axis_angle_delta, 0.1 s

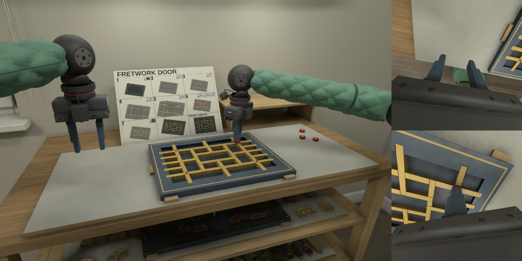R 783 -115 58, 0 0 -100, 49 -87 0, 0. L 645 351 156, 0 0 -100, -1 -100 0, 45. Base. Camera 65 253 416, 88 -26 -39, -29 -96 -1

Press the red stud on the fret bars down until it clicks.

right position: 0.0 0.0 -0.7
left position: 0.0 0.0 0.0
base: 0.0 0.0 0.0
